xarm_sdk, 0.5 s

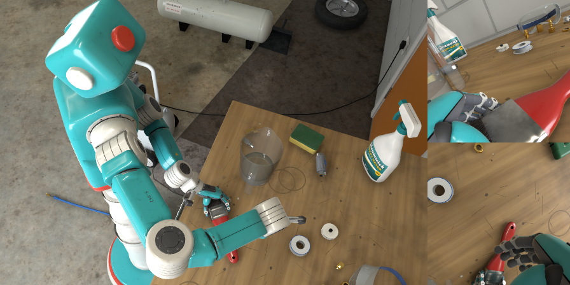R 290 -336 1062, 47 63 -62, -46 -43 -78, 51, tips 9 1 82, 14 61 83, 3 62 82, -8 62 80, -19 62 71. L 233 -214 892, 1 -54 -84, -96 22 -15, 49, tips 14 0 82, 14 -61 83, 3 -57 83, -7 -55 80, -18 -68 68. Camera 24 -579 1883, 25 49 -83, 91 -42 3
right.set_servo_cartesian([289.8, -335.8, 1062.3, -128.9, 5.2, -40.8])
right.set_gripper_position(683)
right.move_thumb(9.4, 0.6, 82.0)
right.move_index(14.0, 61.1, 83.0)
right.move_middle(2.9, 61.7, 82.5)
right.move_ring(-8.3, 61.6, 80.2)
right.move_little(-18.5, 62.3, 70.7)
left.set_servo_cartesian([232.7, -214.0, 892.1, -170.0, -31.1, -108.0])
left.set_gripper_position(655)
left.move_thumb(13.6, -0.4, 82.1)
left.move_index(14.0, -61.1, 82.9)
left.move_middle(2.6, -57.2, 82.8)
left.move_ring(-6.9, -55.0, 80.2)
left.move_little(-18.3, -68.1, 67.9)

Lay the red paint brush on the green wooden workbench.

right.set_servo_cartesian([290.4, -335.6, 1062.3, -128.8, 5.2, -40.8])
right.set_gripper_position(682)
right.move_thumb(10.2, 0.2, 81.4)
right.move_middle(2.7, 61.8, 82.2)
right.move_ring(-8.3, 61.7, 80.2)
right.move_little(-18.6, 62.0, 70.4)
left.set_servo_cartesian([231.5, -180.7, 940.1, -171.9, -36.3, -103.1])
left.set_gripper_position(843)
left.move_thumb(10.1, 8.5, 81.2)
left.move_index(14.0, -70.1, 81.9)
left.move_middle(2.6, -70.0, 83.0)
left.move_ring(-8.2, -70.6, 79.6)
left.move_little(-18.4, -68.4, 67.1)
